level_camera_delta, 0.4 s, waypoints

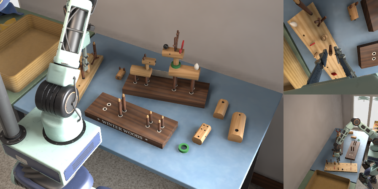R -300 1107 1401, 0 100 -1, 86 0 -50, 30. Base. Camera 1208, -1 68 73, 100 2 0

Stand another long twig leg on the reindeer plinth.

R500533500500500500500 B500500500
